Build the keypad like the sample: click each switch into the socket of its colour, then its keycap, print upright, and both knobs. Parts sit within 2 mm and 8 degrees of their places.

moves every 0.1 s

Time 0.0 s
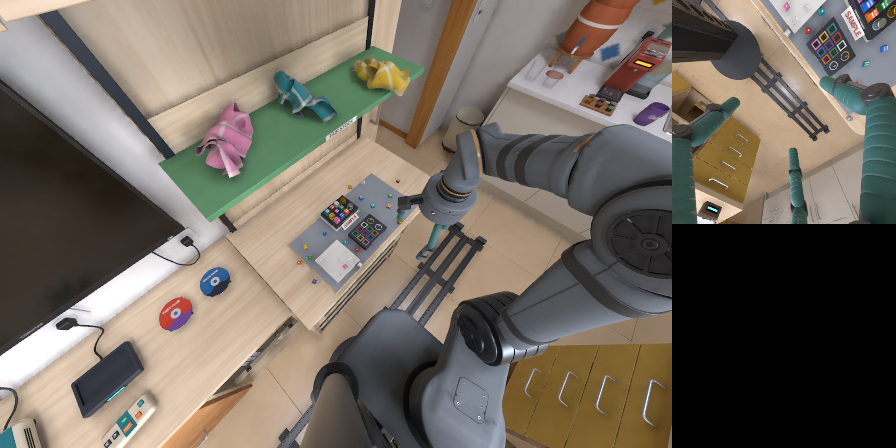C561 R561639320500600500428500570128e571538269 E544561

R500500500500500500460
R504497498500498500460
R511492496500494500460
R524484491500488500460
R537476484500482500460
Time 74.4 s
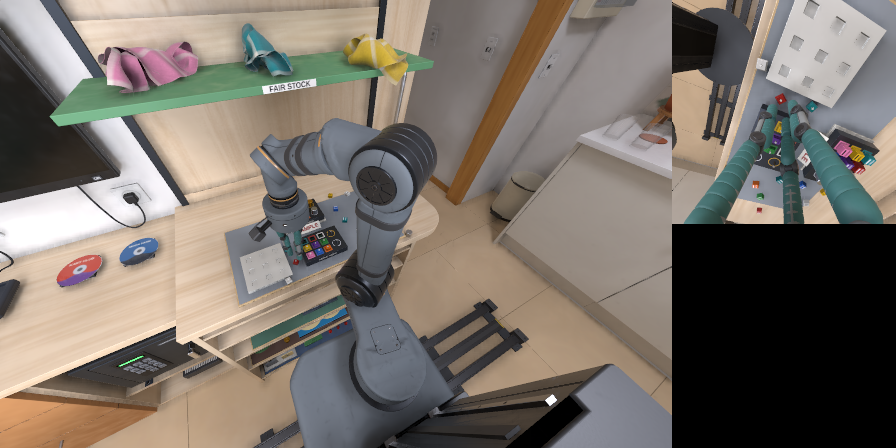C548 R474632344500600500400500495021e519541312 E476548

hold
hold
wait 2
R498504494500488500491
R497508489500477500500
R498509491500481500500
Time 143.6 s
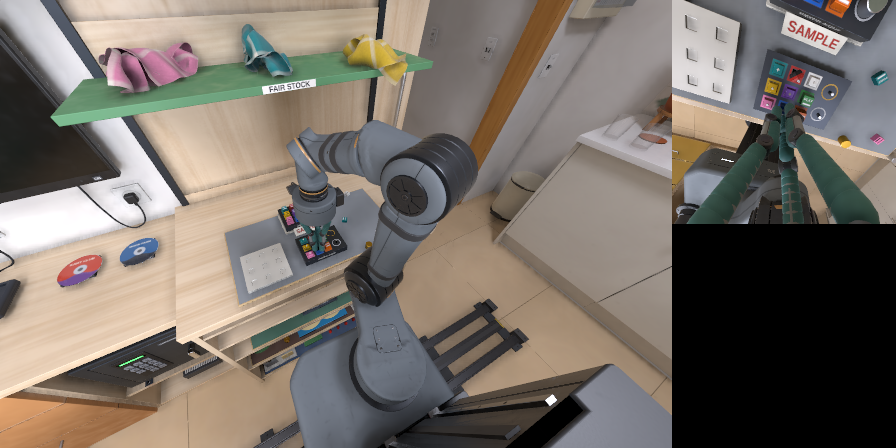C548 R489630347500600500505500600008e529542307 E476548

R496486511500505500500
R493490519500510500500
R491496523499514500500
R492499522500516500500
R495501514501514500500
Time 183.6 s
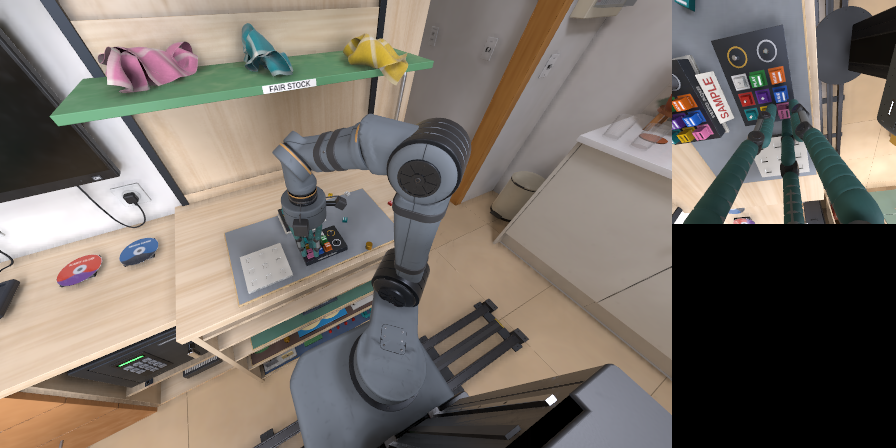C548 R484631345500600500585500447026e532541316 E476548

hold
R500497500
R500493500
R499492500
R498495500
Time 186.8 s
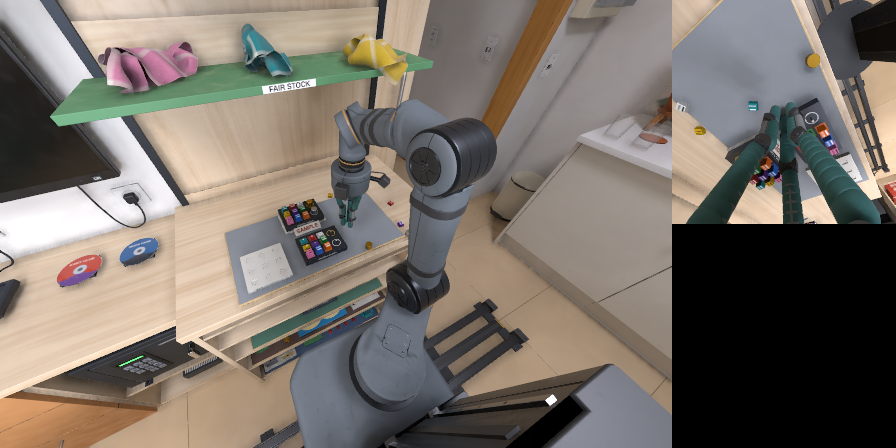C548 R513627372500600499556499417012e540542319 E476548

R522505565501524499500
R511505568502525499500
R500506568502524499500
R490507564501522499500
R486506558501521499500
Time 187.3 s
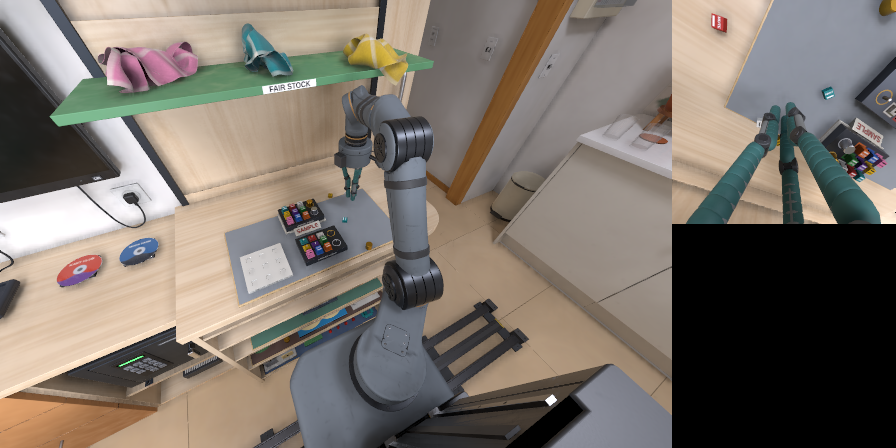C548 R516630406500600498515498401012e532553348 E476548

R484506547502517500500
R484505536502513500500
R488504523502509500500
R492504514502505500500
R496502506
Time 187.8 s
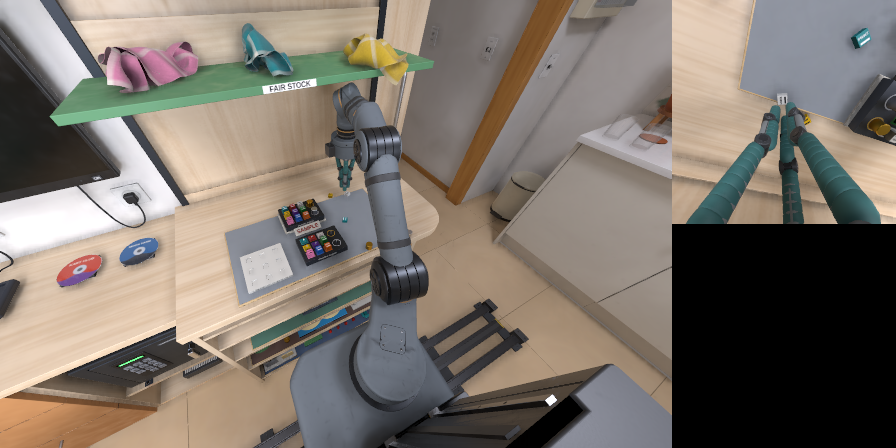C548 R510633420500600499497499400012e524564364 E476548

R498500502501501500500
hold
hold
hold
hold
hold
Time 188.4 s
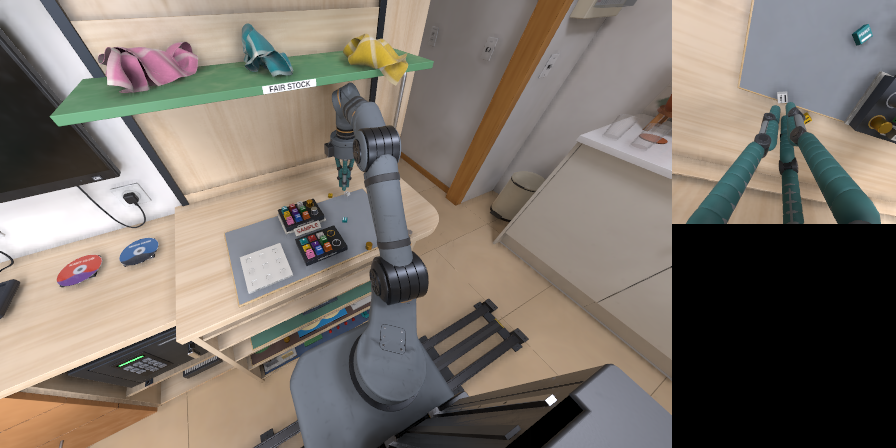C548 R510633421500600500496500400012e523564364 E476548

R500500500500514500520
R501501499500528500500
R502503498500533500500
R502503498500533500500
R502502498500533500500
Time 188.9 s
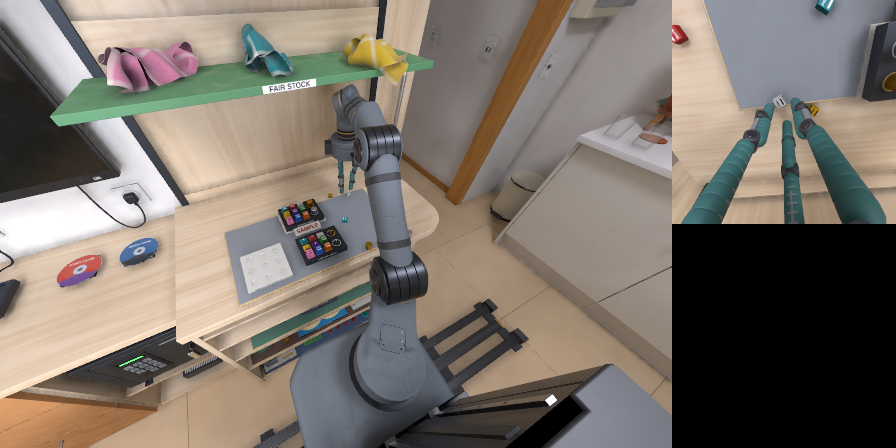C548 R511634420500600500447500415032e524563363 E476548

R502502499500534500500e503501499
R502503498500534500500
R502503498500533500500
R501502498500533500500
R502502499500534500500
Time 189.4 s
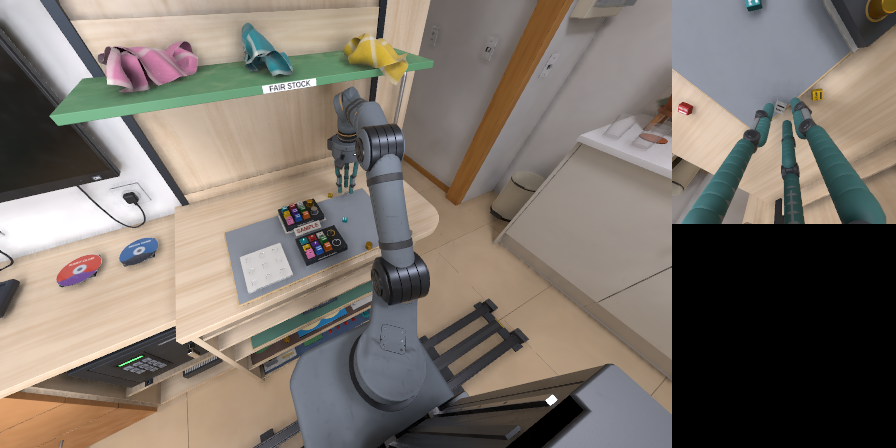C548 R512635419500600500407500464032e525562362 E476548

R502502499500534501500
R502502498500533501500
R502505498500530500500
R501507499500526500500
R500506500500516500500
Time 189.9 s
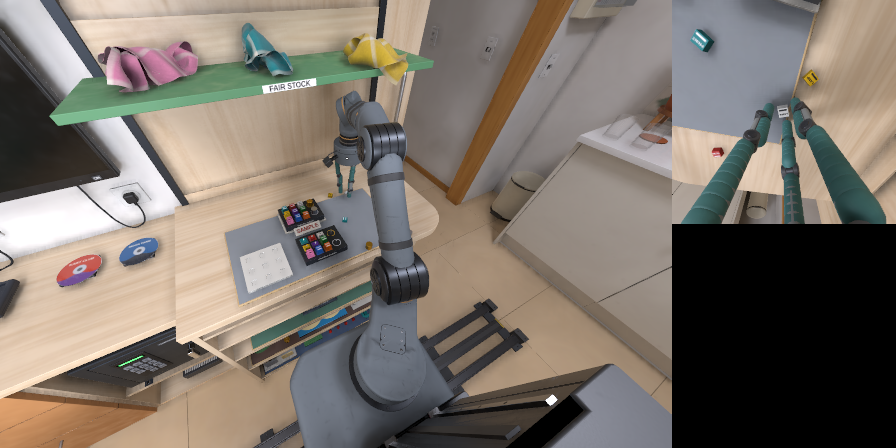C548 R513637418500600500402500518032e525561361 E476548

R500504500
hold
hold
R500500500
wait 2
R500500500500500500482
hold
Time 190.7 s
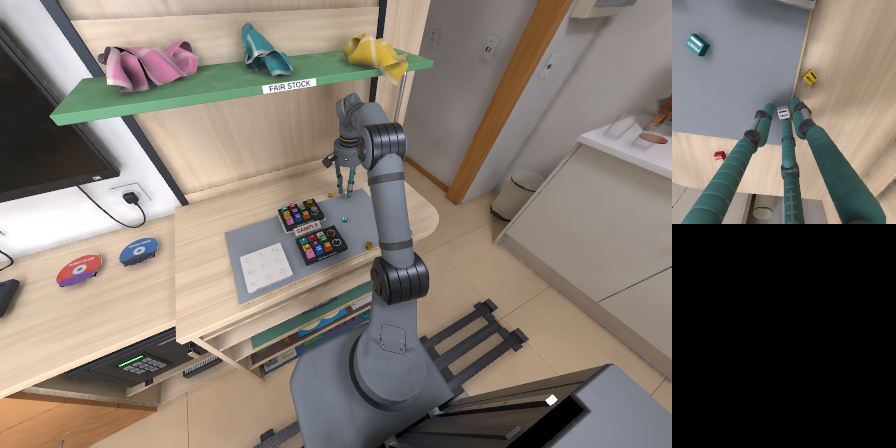C548 R513638418500600500402500520029e525561361 E476548

R500501500
hold
hold
hold
hold
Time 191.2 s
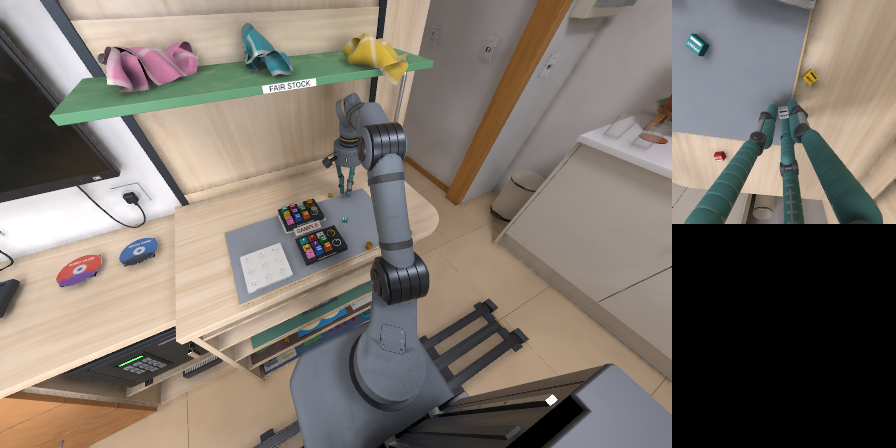C548 R513638418500600500402500520020e525561361 E476548

hold
R500497500
R500491500
R497487491500497500500
R491486475500492500500
R483487459500483500500
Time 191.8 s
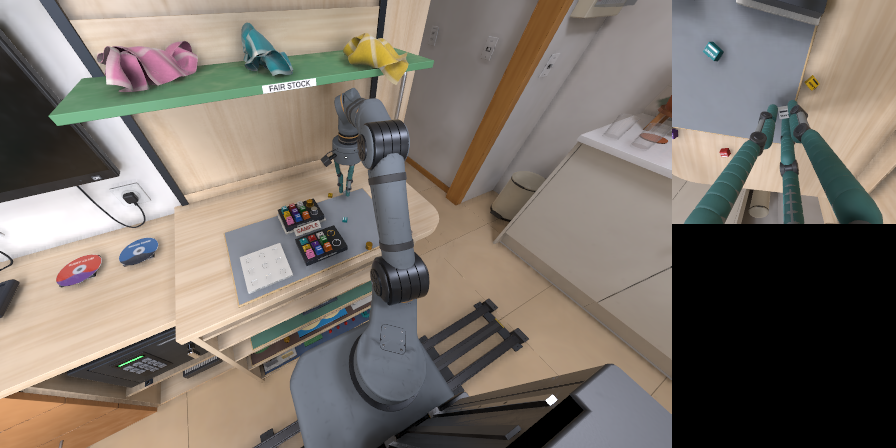C548 R511633413500600500401500514020e525557356 E476548

R478488446499472499500
R476490440499464499500e505479456
R475491438499460500500
R477492439498460500500
R478494444498463500500
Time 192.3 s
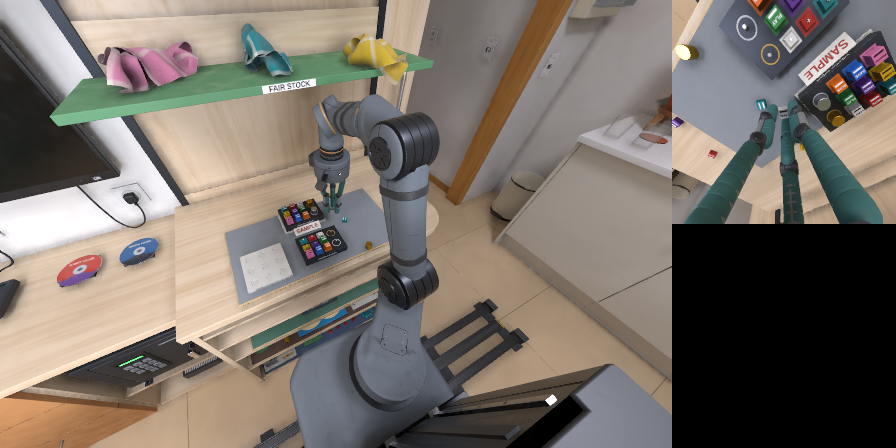C548 R499628386500600502409501458020e528545332 E476548

R480497452498468500500
R484498461498474500500
R488500472498481500500
R492502483499488500500
R496502491499493500500
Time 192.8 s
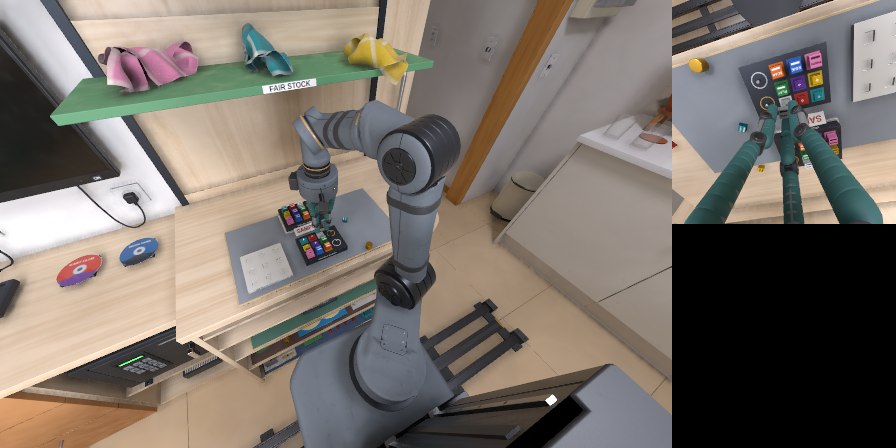C548 R491628364500600501441500419020e530542322 E476548

hold
hold
hold
hold
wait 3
R499502500500498500500
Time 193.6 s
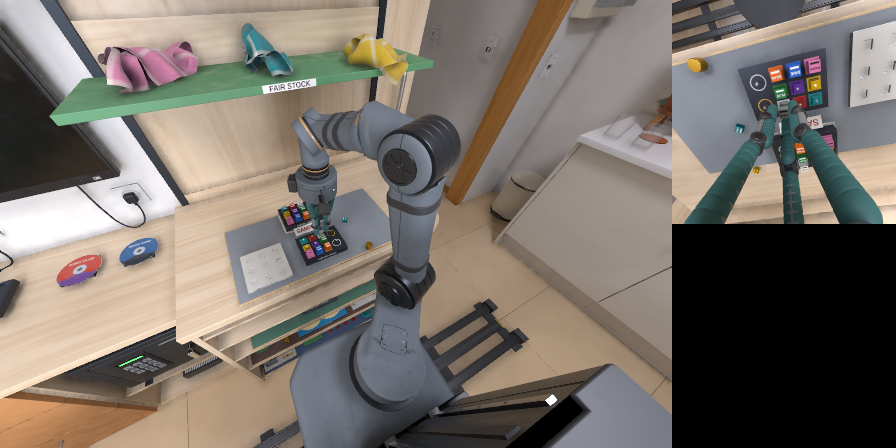C548 R490628363500600500444500417020e530542322 E476548

R499504499500496500500
R500505499500496500500
R500505499
R500506500500500500500
R500506500
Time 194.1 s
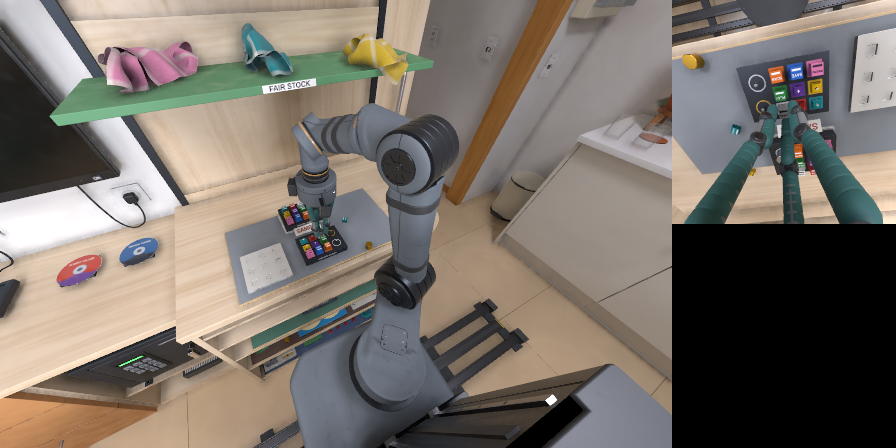C548 R490630363500600500447500415020e529542322 E476548

R500504500
hold
hold
R500502500500500500510
R500502500500500500504
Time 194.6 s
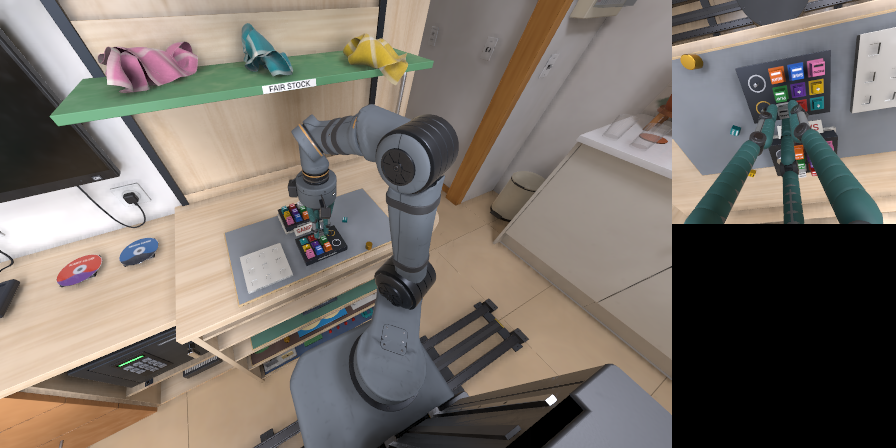C548 R490631363500600500447500415022e529542322 E476548

hold
hold
R500497500
R500491500
R500491501
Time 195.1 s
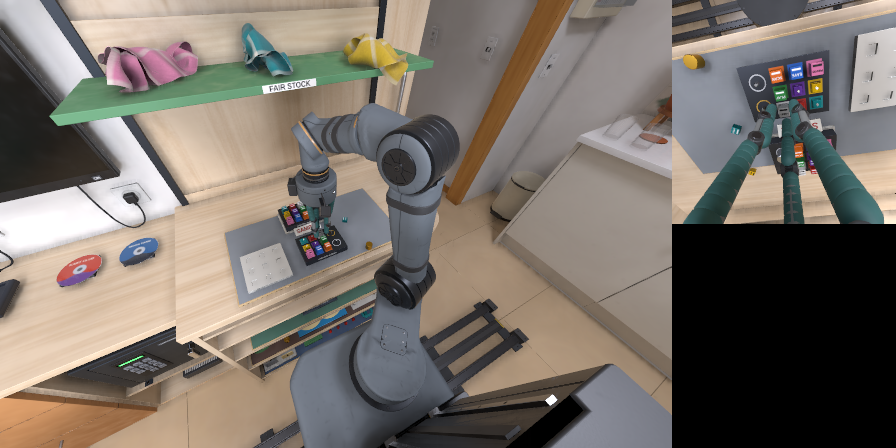C548 R490629363500600500447500415024e530542322 E476548

R499495501
R499498501
hold
hold
R500500500500500500485
hold
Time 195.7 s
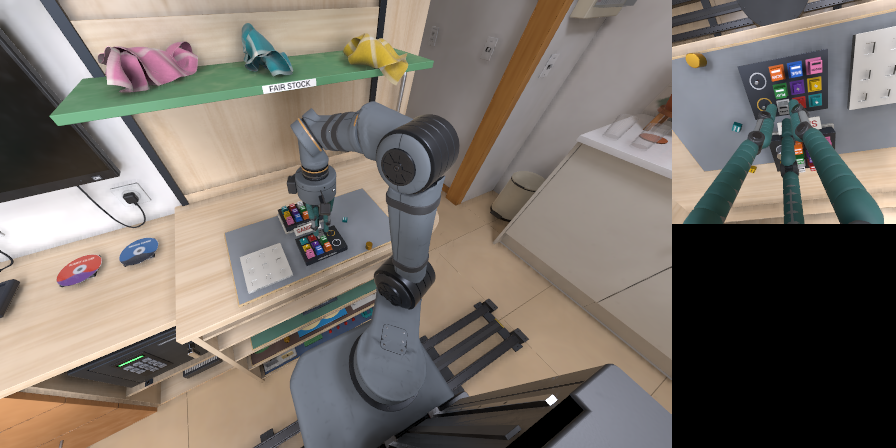C548 R490628363500600500447500415024e529542322 E476548

hold
hold
hold
hold
R500501500
R500505500
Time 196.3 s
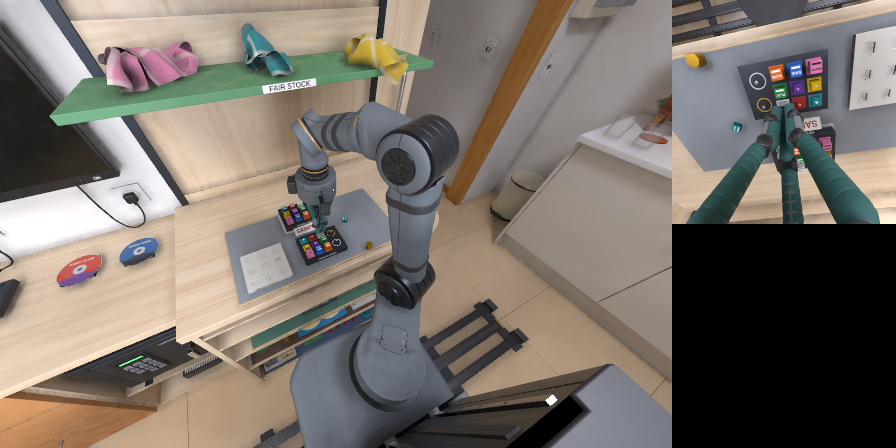C548 R490629363500600500447500415008e529542322 E476548

R500509500
R500510500
R500512500
hold
hold
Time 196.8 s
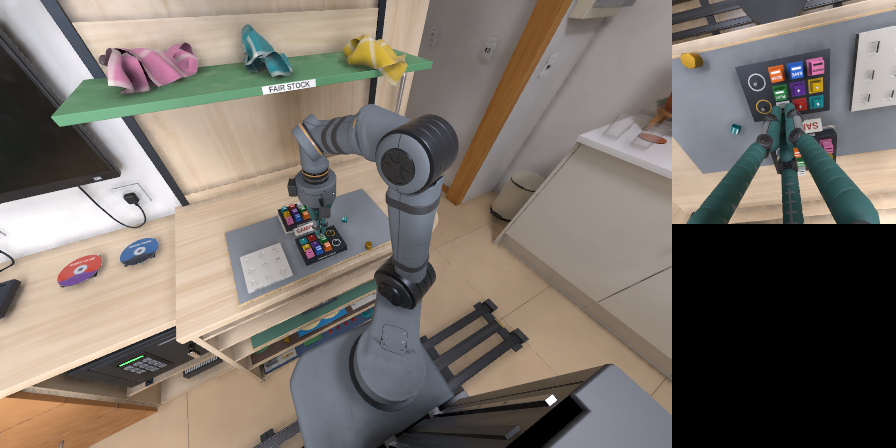C547 R489630364499600501447500415008e529542323 E476548

R500500501499500499503
R502490502
R513488510500502500500
R527492519500505500500
R539498530500510500500
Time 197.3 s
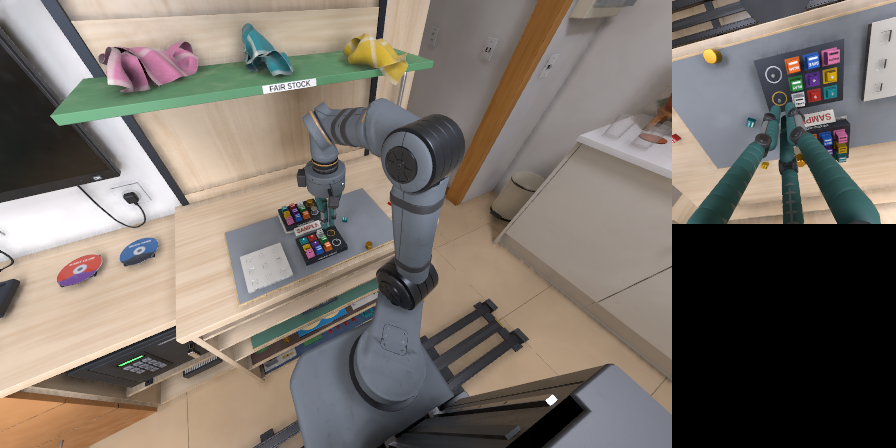C548 R498627369500600500443500418011e531542323 E476548

R545502535500515500500
R548504536500517500500
R549504536500518500500
R549505536501518500500
R549506536501518499500
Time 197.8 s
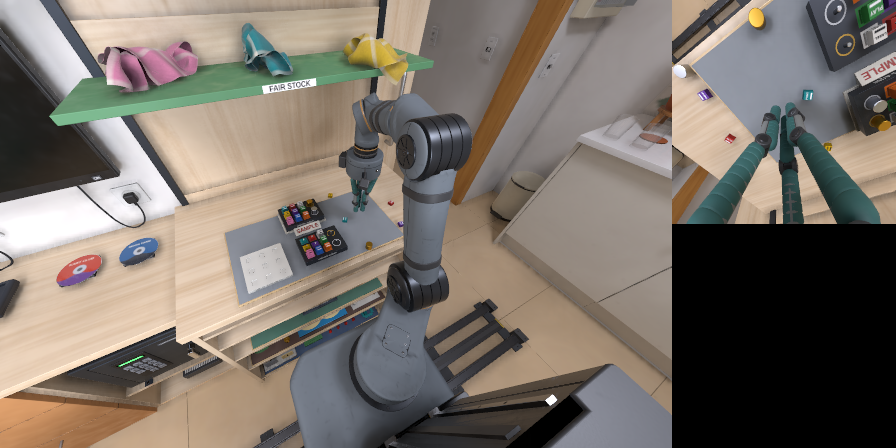C548 R524629388499600499419499441011e538545332 E476548

R549506536501518499500
R547506536501518499500
R545507534501517499500
R540507530501516499500
R532506525501513499500e516515520
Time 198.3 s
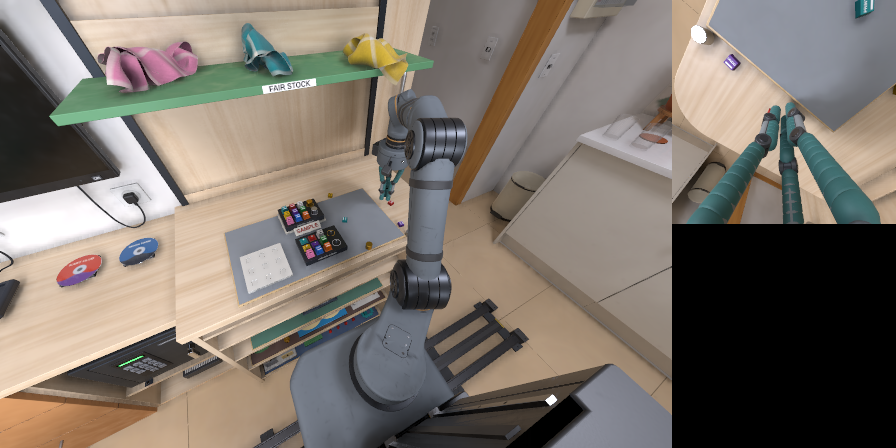C548 R548632405500600499405499470011e546552347 E476548

R525506520501510500500e513513516
R516505513501506500500e507508510
R508504508501503499500
R503502503501502499500
hold
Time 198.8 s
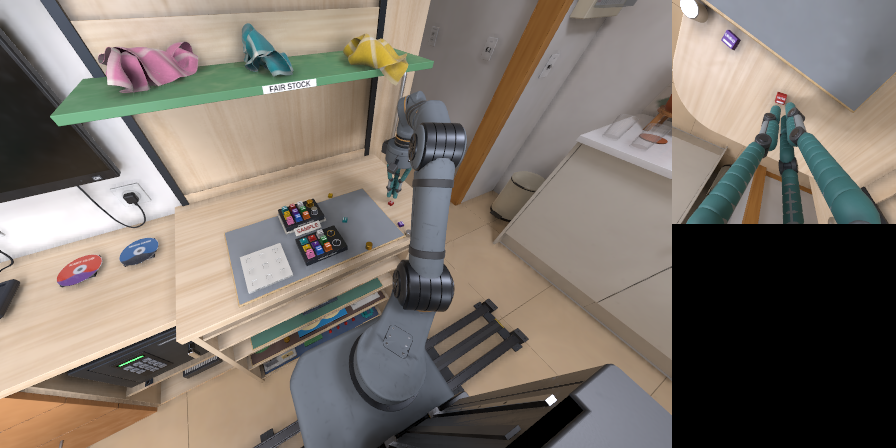C548 R555635410500600499402500479011e551557353 E476548

hold
hold
hold
hold
hold
R499503498500500500520
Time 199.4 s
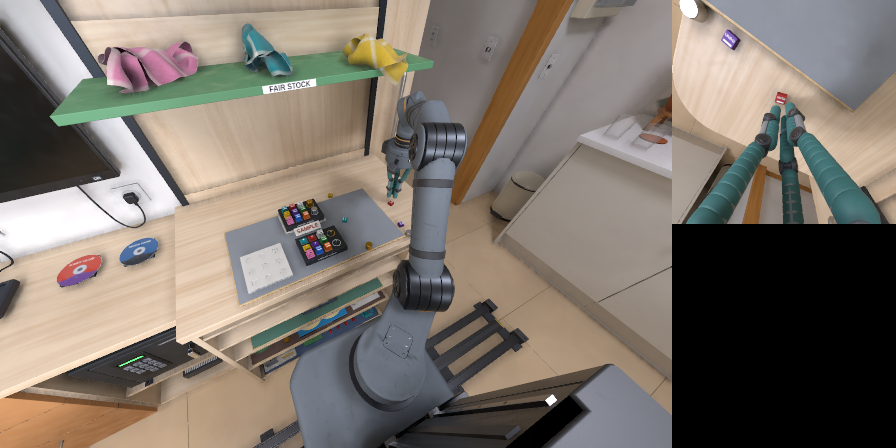C548 R555635410500600500402500479011e551556352 E476548

R498506495
R498507493
R498507494
R498507496
R499507498
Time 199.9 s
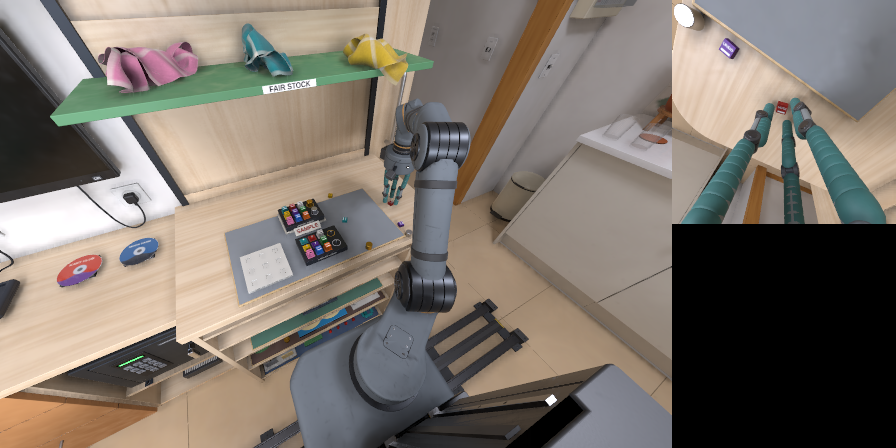C548 R554639408500600500402500479031e551555350 E476548

R500506498
R500504499
R500502500
hold
hold
hold
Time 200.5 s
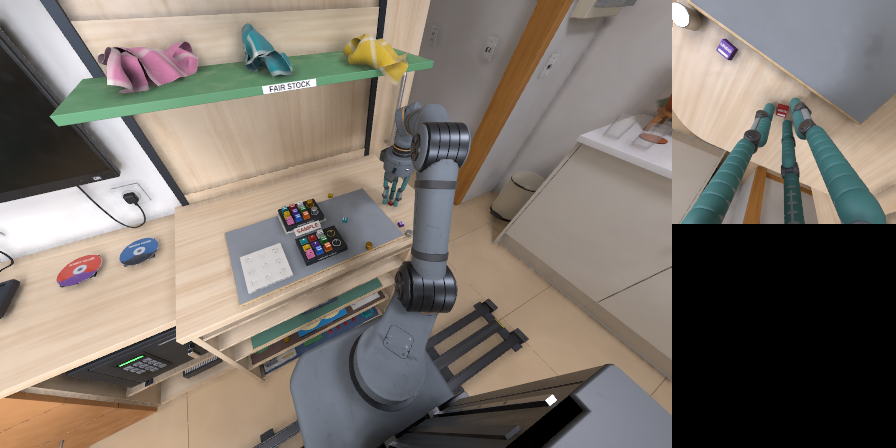C548 R554640407500600500402500479031e551555350 E476548

hold
R500501500500500500483
hold
hold
hold
hold
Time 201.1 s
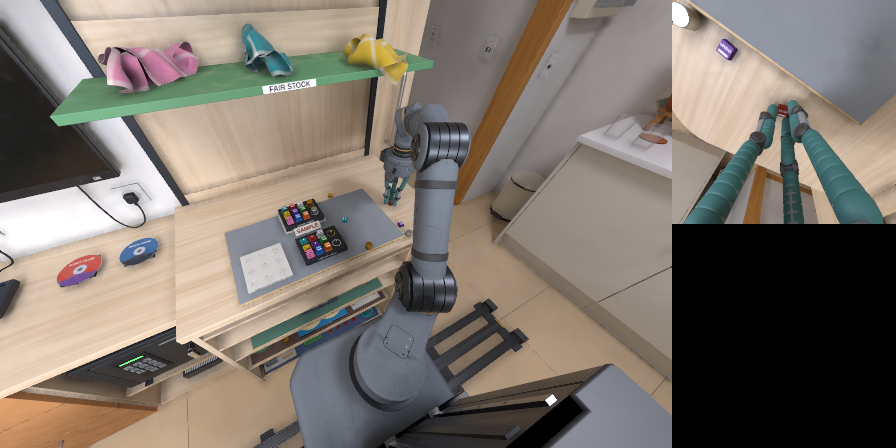C548 R554641407500600500402500479020e551555350 E476548

hold
hold
hold
R500496500
R500490500
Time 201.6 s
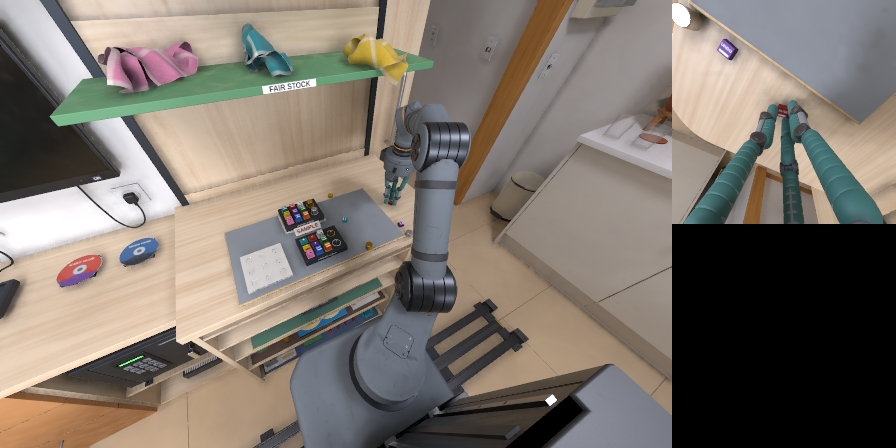C548 R554639407500600500402500479020e551555350 E476548

R494485495500503500500
R482481488500508500500
R467480478500518500500
R455483470499529500500
R449487465499537500500
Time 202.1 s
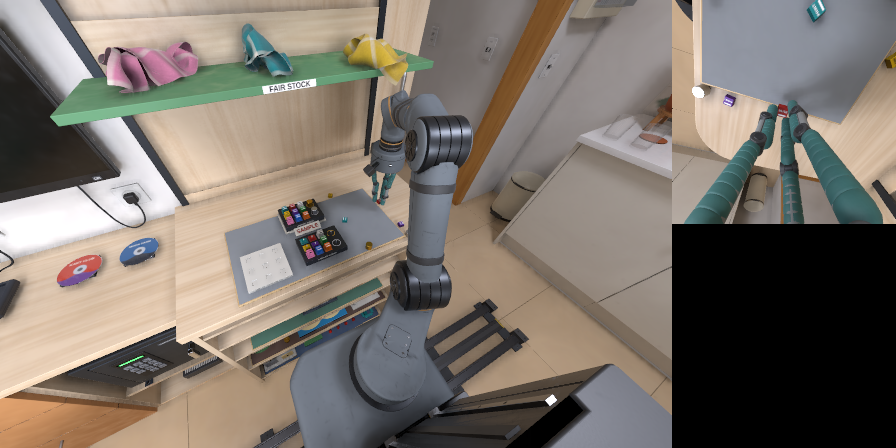C548 R538630397500600501401500513020e544549341 E476548

R447490464499541500500
R447492463499542501500
R446494463499543501500
R447496463499544501500e483494479
R447497464499543501500
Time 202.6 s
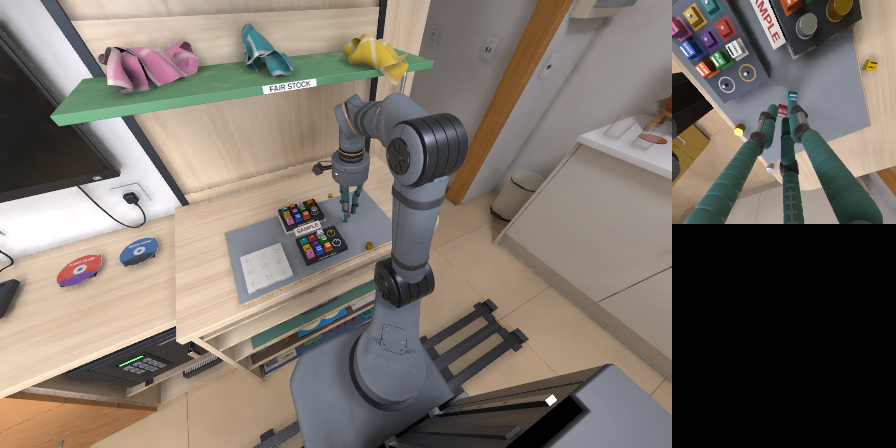C548 R509626377500600501440499580020e533542325 E476548

R449498465499541501500
R452499467499539501500
R458501472499534501500
R467502477499527501500
R477503484499520500500
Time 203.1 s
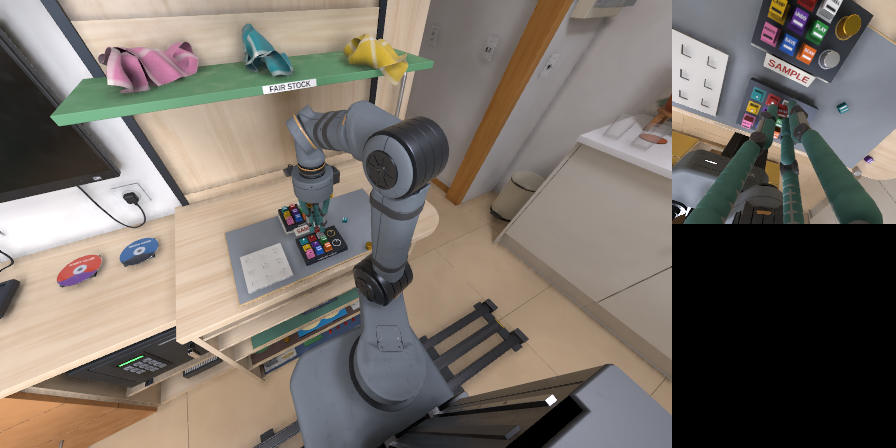C548 R488626363500600501494499600020e524541318 E476548

R486504490499513500500
R493503496499507501500
R498502499
R500501500500501500500
hold
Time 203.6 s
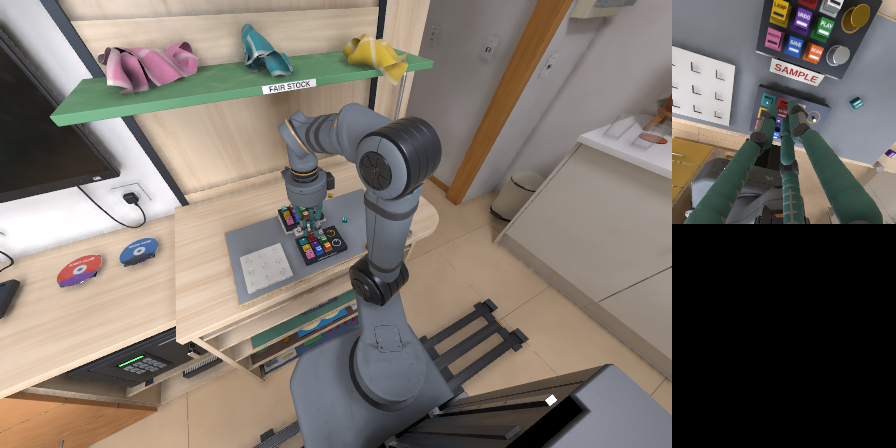C548 R484628360500600500508500600020e522541318 E476548

hold
hold
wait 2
R501501500500501500500
R501503500500503500500
R501505500
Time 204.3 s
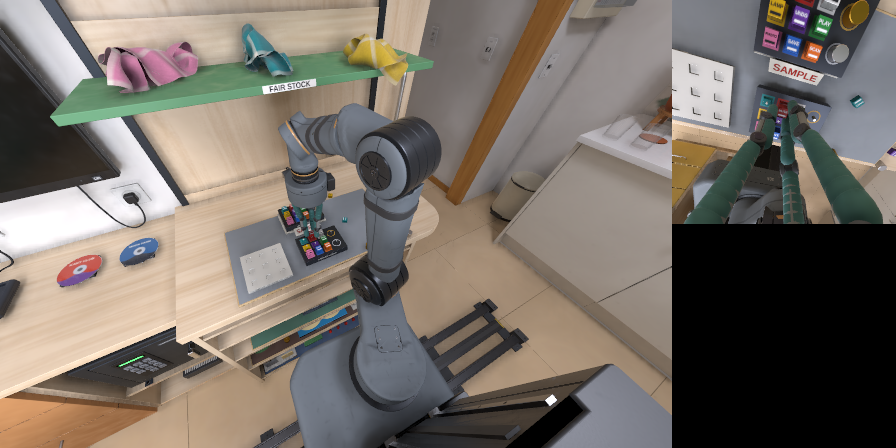C548 R484629360500600500510500599020e521541318 E476548

R500506500
R500506500
R500506500
hold
hold
hold
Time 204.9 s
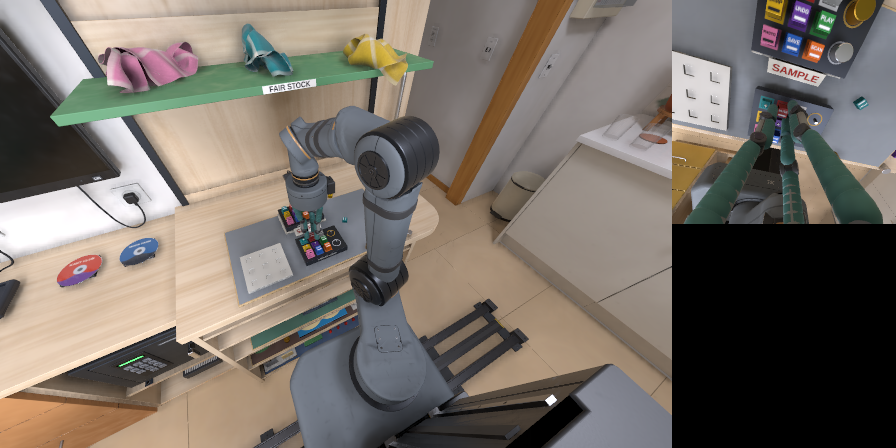C548 R484631360500600500510500599020e521541318 E476548

R500501500500500500510
R500501500500500500504
hold
hold
R500497500
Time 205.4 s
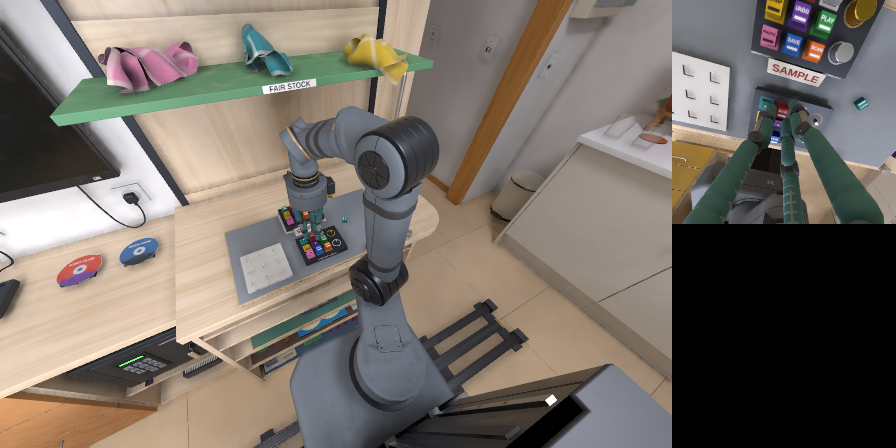C548 R484631360500600500510500599024e521541318 E476548

R500492500
R499491500
hold
R499499500
hold
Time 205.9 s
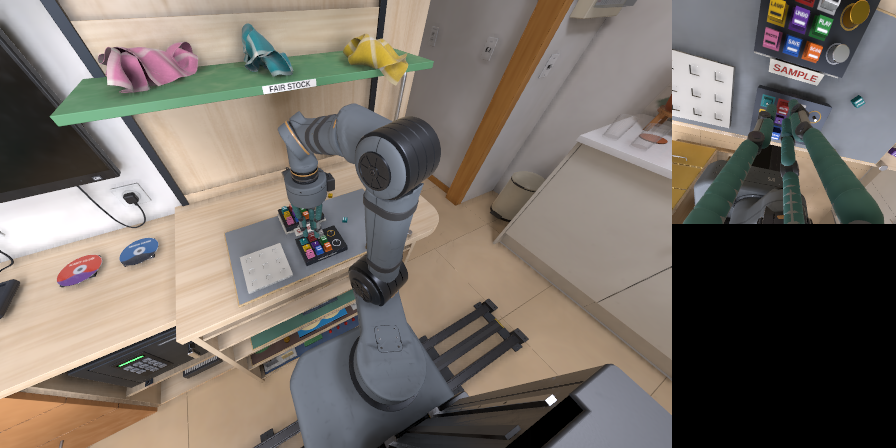C548 R484629360500600500510500599024e521541318 E476548

hold
R499500499500500500485
hold
R500500500
hold
hold
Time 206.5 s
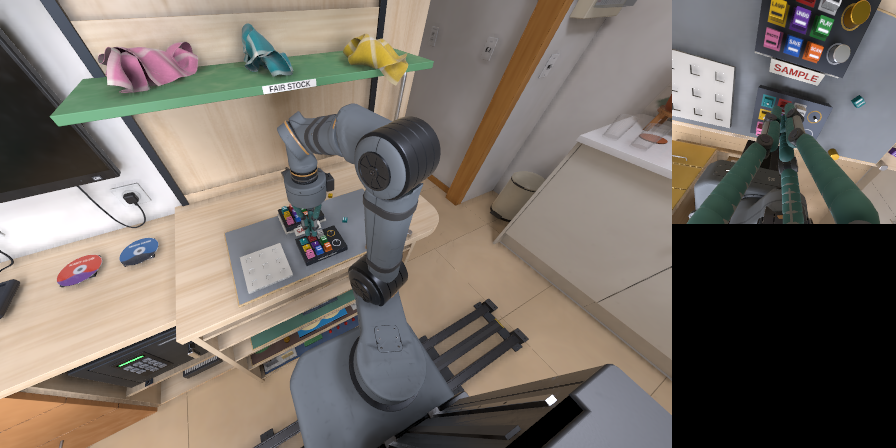C548 R484629360500600500510500599008e521541318 E476548

R500504500
R500508500
R500511500
R500511500
R500512500
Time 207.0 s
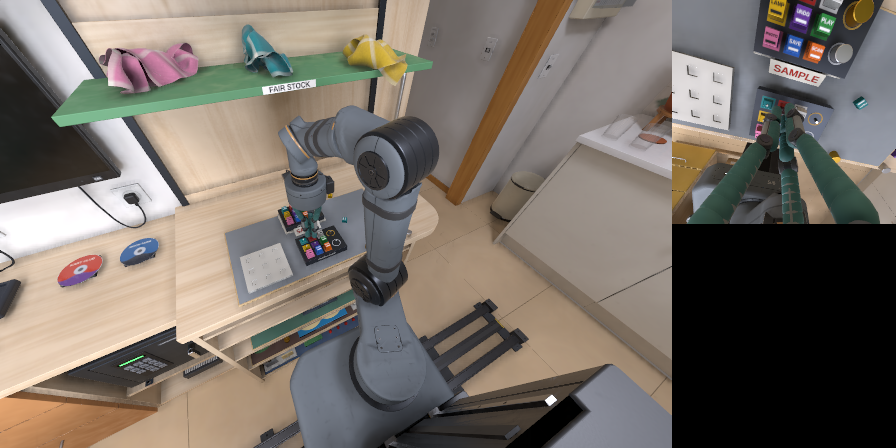C547 R483630361500600501511499599008e521541318 E476548

hold
hold
R500500500499500500503
R502490502
R513488511500498500500
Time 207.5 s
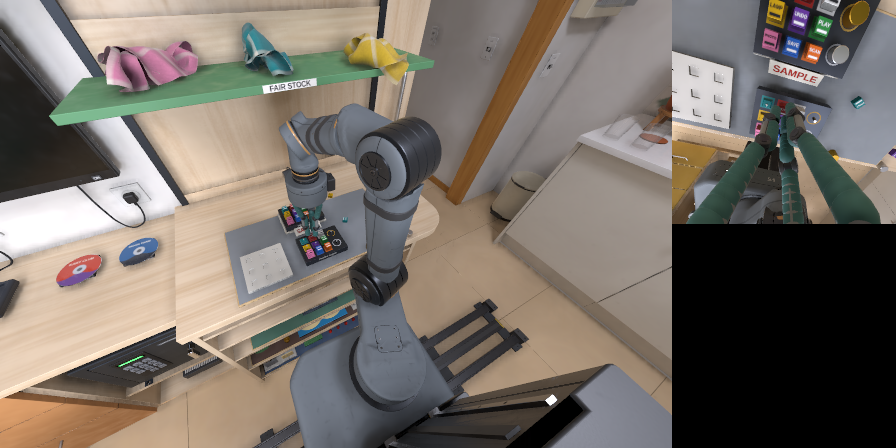C548 R485628361500600500510500599011e522541317 E476548

R526492520500495500500
R534499533500491500500
R536503543500487500500
R532505550500484500500
R526506554501484500500
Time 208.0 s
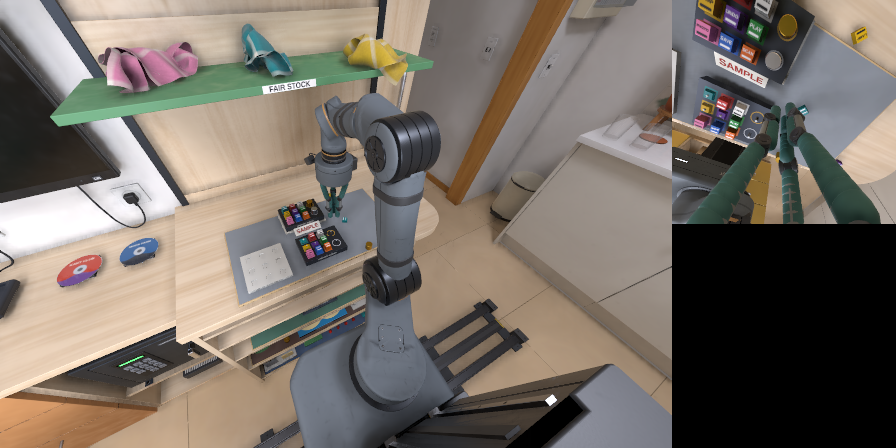C548 R502628382499600499488501599011e525543328 E476548

R516508557501484499500
R506508558501483499500
R497508555502484500500
R492508550502486500500
R489507540502488500500
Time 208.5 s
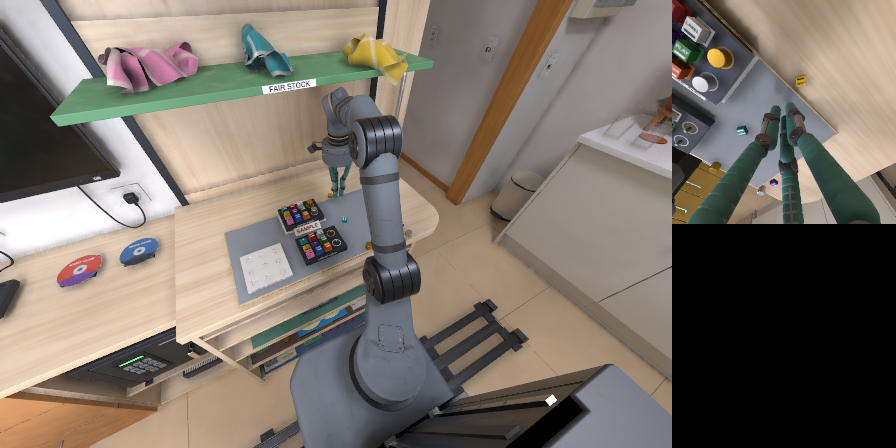C548 R503632411500600499461501592011e520554353 E476548

R488507531501491500500
R491505520501494500500
R494504511502496500500
R497502505
hold
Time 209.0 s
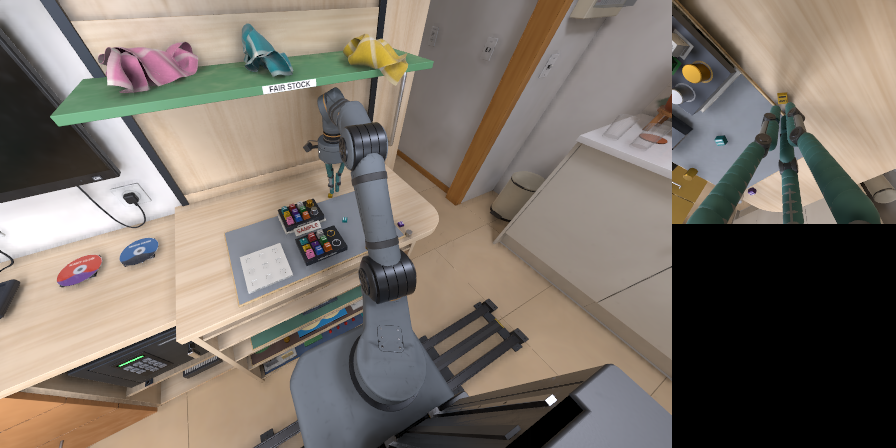C548 R500635419500600500453500588011e516561362 E476548

hold
hold
hold
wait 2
R497501503500508500519
R494502505500516500500
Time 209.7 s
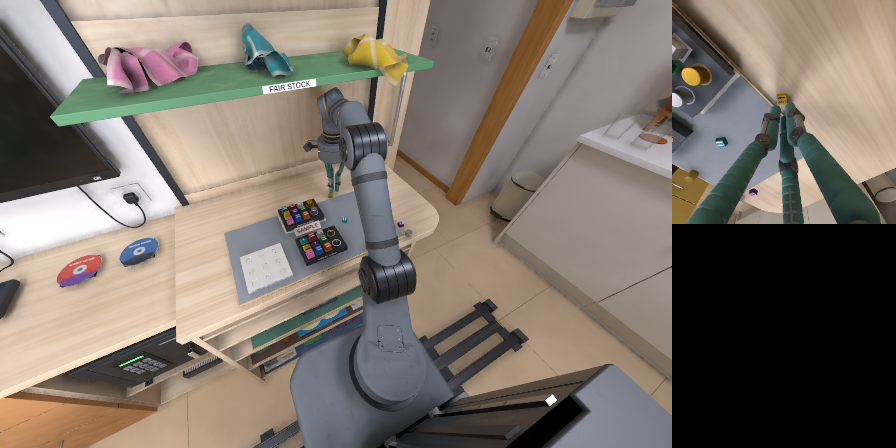C548 R500635419500600500457500590011e515562362 E476548

R492504506499518500500
R492504506500517500500
R495508505500513500500
R497511502500508500500e501505503
R499511501
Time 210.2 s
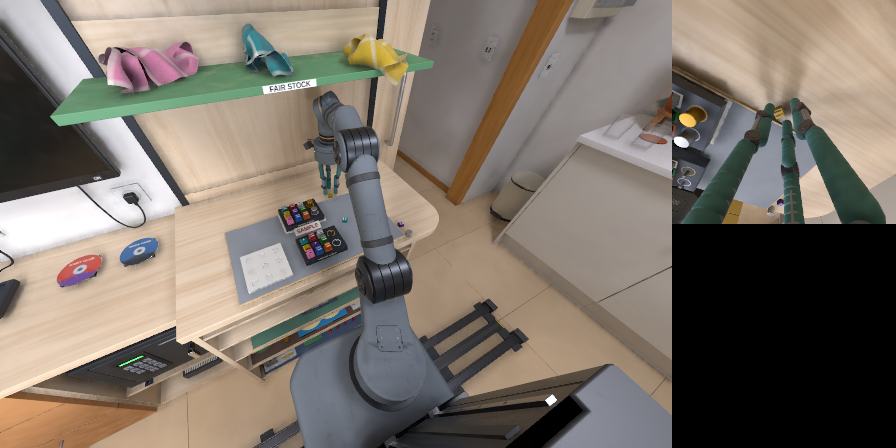C548 R497639421500600500483501599030e513565366 E476548

R500508500
R499504500
hold
hold
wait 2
R500501500500500500479
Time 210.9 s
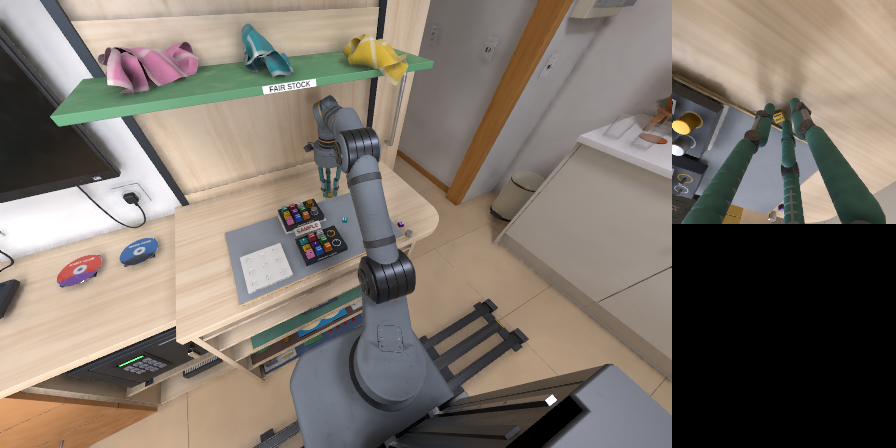C548 R496641422500600500483500599030e513566366 E476548

hold
hold
hold
hold
hold
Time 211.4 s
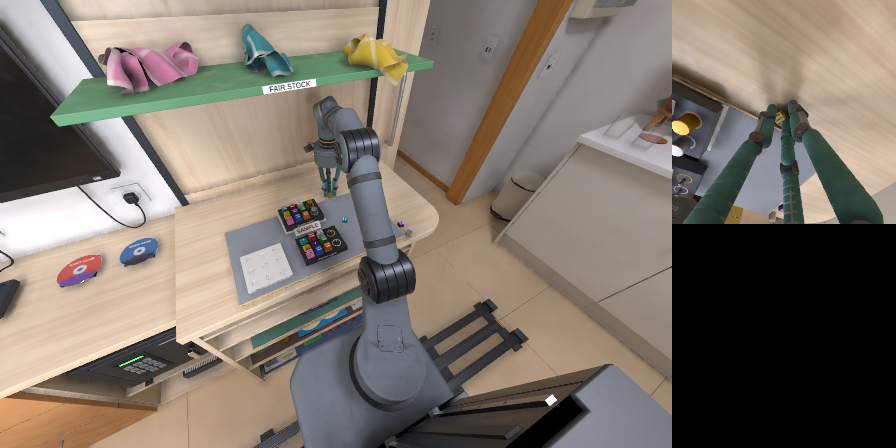C548 R496641422500600500483500599022e513566366 E476548

hold
hold
hold
hold
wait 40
R500497500
